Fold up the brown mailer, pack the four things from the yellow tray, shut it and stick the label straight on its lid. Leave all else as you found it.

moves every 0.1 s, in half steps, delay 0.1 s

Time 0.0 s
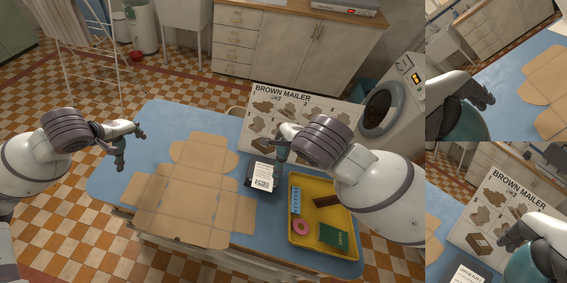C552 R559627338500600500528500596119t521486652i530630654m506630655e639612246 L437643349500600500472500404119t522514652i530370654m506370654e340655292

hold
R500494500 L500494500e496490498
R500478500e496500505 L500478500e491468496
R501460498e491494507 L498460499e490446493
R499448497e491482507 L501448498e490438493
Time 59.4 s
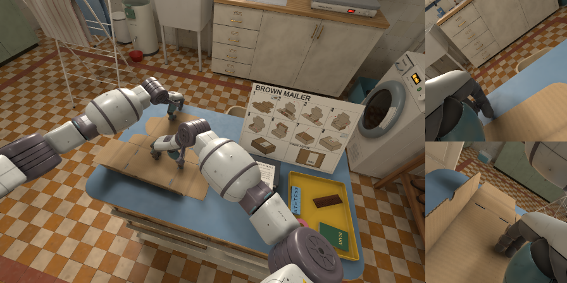C552 R463676362500600501409499541096t521500653i529616655m505617653e556624265 L463682435500600500467500406026t524473633i525408635m509446593e375626328

Rt501500500 L495516491t500505502
Rm501496502 L496516494t500506503
Ri501501500
Rm501496502 L498518499500500500500t500506502i500503500
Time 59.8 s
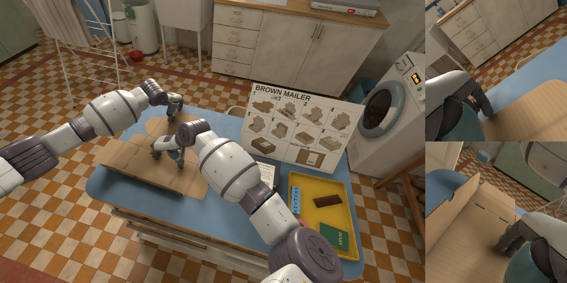C552 R463676362499600501409499541096t521500654i530616655m505617653e556624265 L462682433500600500467500406027t524473633i525406635m509446593e372627328

Lt500506503i500504500
Rm502497502
L498518499502500501500t500506503i500505500
Ri500502500 L497518497505500498500
Rm501497503 L495516496515500496500i500505499
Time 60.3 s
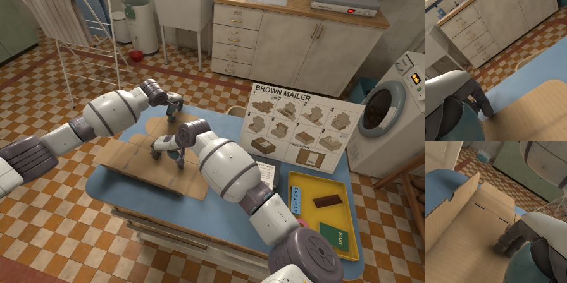C552 R463676362500600501409499541096t521500653i530616655m506616654e556624265 L462682433500600501466501406028t524474633i524406636m509446593e372627327

L493514495523500492500i501506498
Ri500499500 L493512495528500490500t501507502
R507542494 L496510494531500489500i501507497
L496508494533500490500
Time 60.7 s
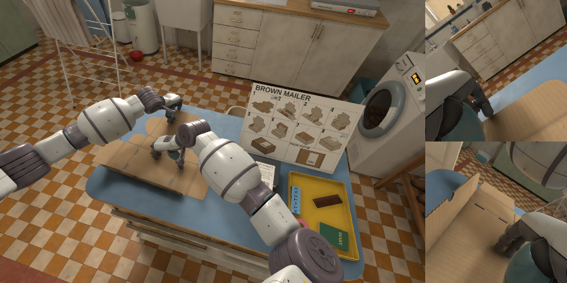C552 R463676362499600502409498541096t521500653i530617655m506616654e556624264 L462680433506598516467517407027t524474633i525408636m509446593e365632324

Rt501500500 L496504494531500489500i499500500
L494502493526500491500i499497501e464532471
L496498489518500493500i499497501e470524478
L497498492511500496500
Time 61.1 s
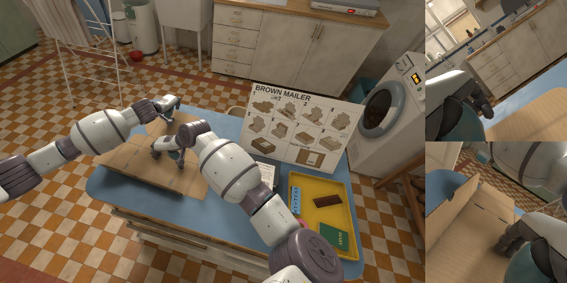C552 R463676362499600502409498541096t521500653i530616655m506616654e556624264 L461678432512593534469536412030t525478635i525410635m509446593e357639319

L500498500503500499500t500502499i500499500
Rt501501500 L507492518487500505500
L514488534469500511500t499497499
L518494545456500516500t499495499
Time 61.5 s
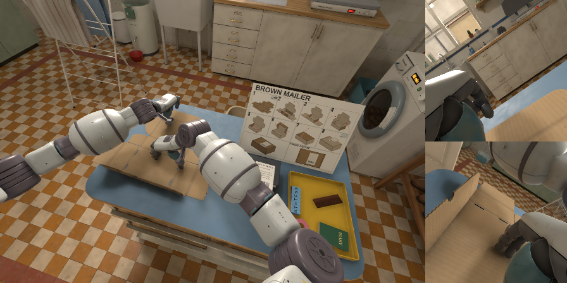C552 R463676362499600502409498541097t521499653i530616655m506616654e557624264 L461676432511595530468532411033t525480634i525409635m509446593e356639319

Rm501498502 L515516541449500517500
L511524529449500517500
L507524518452500516500
Rm500498502 L507518509456500516500
